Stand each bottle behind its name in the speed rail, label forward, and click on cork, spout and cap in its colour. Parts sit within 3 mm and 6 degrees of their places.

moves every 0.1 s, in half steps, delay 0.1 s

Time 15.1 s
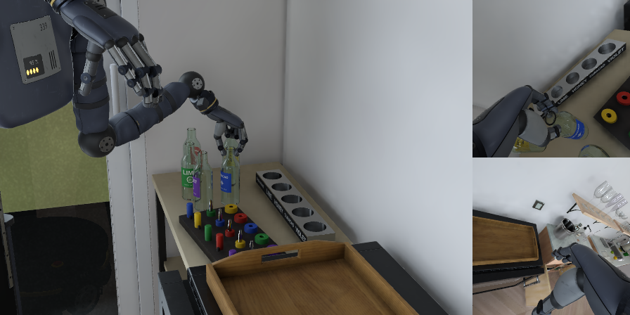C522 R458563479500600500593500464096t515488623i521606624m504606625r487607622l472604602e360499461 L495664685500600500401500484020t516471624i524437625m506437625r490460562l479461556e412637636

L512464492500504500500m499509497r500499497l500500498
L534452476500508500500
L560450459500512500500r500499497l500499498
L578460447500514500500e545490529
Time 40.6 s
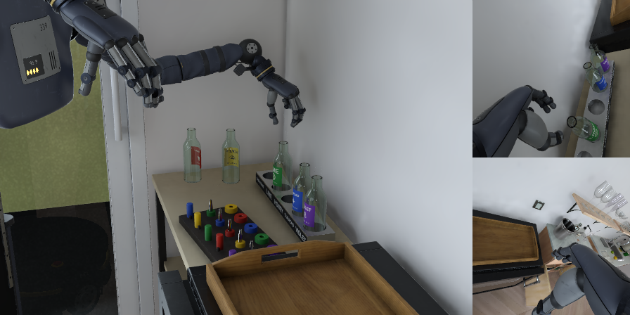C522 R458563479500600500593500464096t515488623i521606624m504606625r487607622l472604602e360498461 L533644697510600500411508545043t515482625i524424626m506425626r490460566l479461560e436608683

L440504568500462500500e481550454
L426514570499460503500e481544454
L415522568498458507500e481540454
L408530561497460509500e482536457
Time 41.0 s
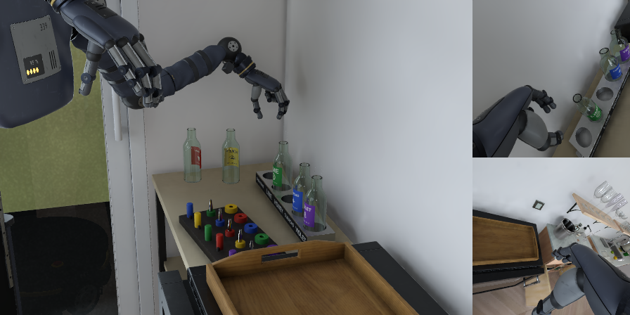C522 R458563479500600500593500464096t515488623i521606624m504606625r487607622l472604602e360498461 L522645711511599502403510520043t515482625i524424626m506425626r490460566l479461560e432619674

L410532552497462511500e483530461
L416532540497468511500e487524466
L429528527497474509500e489518472
L449520517496482508500e492512482
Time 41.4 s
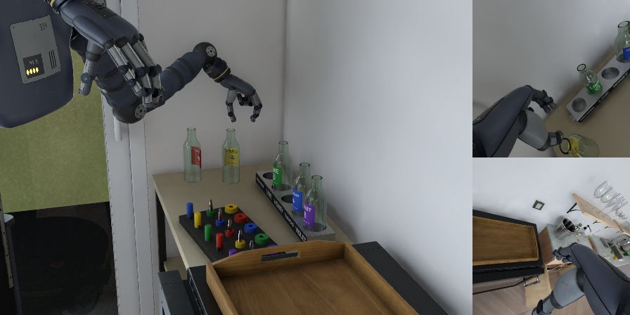C522 R457563479500600500593500464096t515488623i521606624m504606625r487607622l472604602e360498461 L502651722504600501400504492043t515482625i524424626m506425626r490460566l479461560e428625665

L473510509e498506492
L492504502501498502500e499502498
L500500500
hold
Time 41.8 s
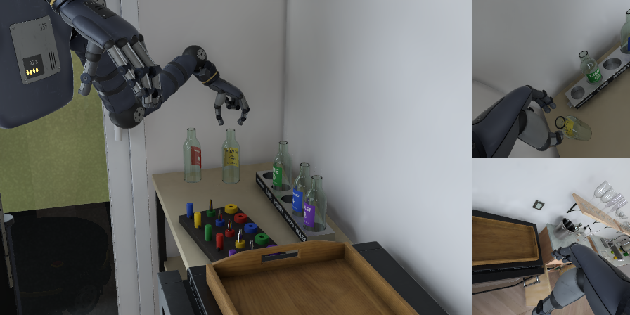C522 R457563479500600500593500464096t515488623i521606624m504606625r487607622l472604602e360499461 L495654725501600500401501484043t515482625i524424626m506425626r490460566l479461560e427627662

hold
L500510500
L501520502
L500534500499500503500
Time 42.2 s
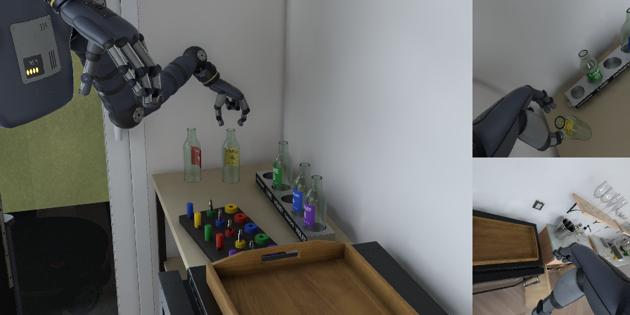C522 R457563479500600500593500464096t515488623i521606624m504606625r487607622l472604602e360498461 L495656725500600500401500484043t515482625i524424626m506425626r490460566l479461560e427627662

L500538500t500495500i500505500m500505500
L500536500500498500500t500494500i500506500m500506500
L500526500t500494500i500506500m500506500
L500514500t500495500i500506500m500506500
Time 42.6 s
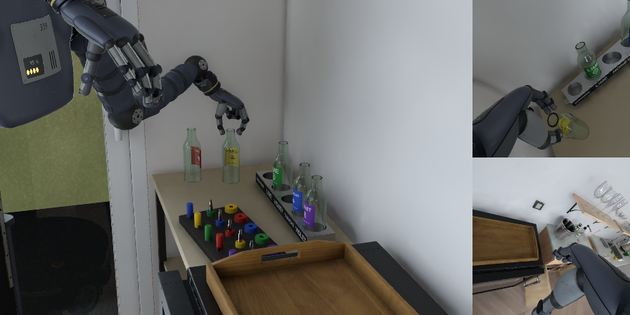C522 R458563479500600500593500464096t515488623i521606624m504606625r487607622l472604602e360498461 L495663725499600500401499483033t515478625i524429626m506429626r490460566l479461560e426628661

L500504500t500495500i500506500m500506500
Lt500495500i500506500m500506500
Lt500494500i500506500m500506500
Lt500499500i500506500m500504500
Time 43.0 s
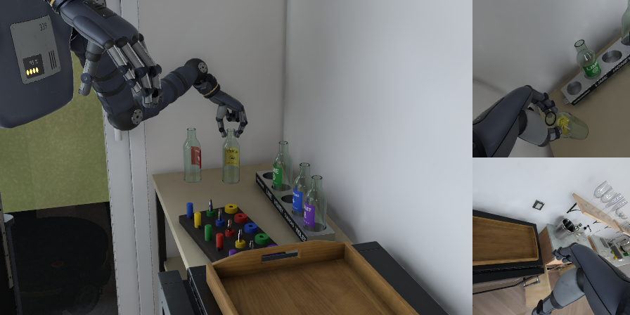C522 R457563479500600500593500464096t515488623i521606624m504606625r487607622l472604602e360498461 L495664725500600500401500483023t515474625i524435626m506436626r490460566l479461560e426628661

Lt501492498i499503499m500503498l500500499
Lt502485496i499505498m500505497r500500497l500500497
Lt502479494i498507497m500508496l501500497
Lt502481494
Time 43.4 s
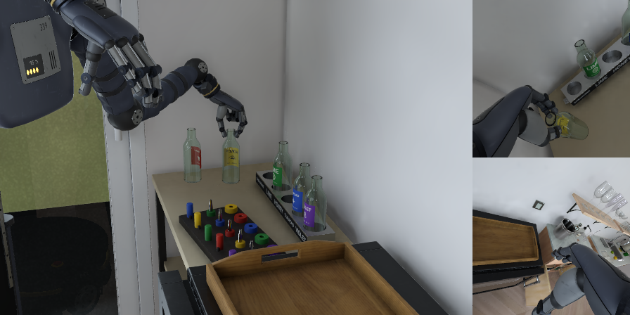C522 R458563479500600500593500464096t515488623i521606624m504606625r487607622l472604602e360498461 L495664725500600500401500483021t515472625i524437626m506437626r490460564l478461558e426628661

Lt502481494i498510497m499510496r500500497l501499498
L499498498l500500498
L499486492500498500500r500500497l500500498
L500476481500494500500t501482495r499500497l500500498
